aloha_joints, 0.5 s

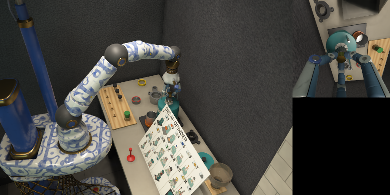R joints -23 39 8 76 -6 66 -126, 546 258 1025, 1 -1 -100, -93 37 -1, 19, tips 0 -18 146, 15 8 146, -15 9 146. Torso joints 576. Base. Camera 330 -799 1957, 6 74 -67, 100 -6 2
[-0.403, 0.678, 0.145, 1.320, -0.113, 1.146, -2.201, 0.13, 0.000, -0.018, 0.146, 0.015, 0.008, 0.146, -0.015, 0.009, 0.146, 0.576, 0.000, 0.000, 0.000]

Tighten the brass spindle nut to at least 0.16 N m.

[-0.546, 0.680, -0.086, 1.312, 0.044, 1.153, -1.202, 0.03, 0.000, -0.002, 0.138, -0.006, -0.004, 0.133, 0.005, -0.004, 0.133, 0.576, 0.000, 0.000, 0.000]
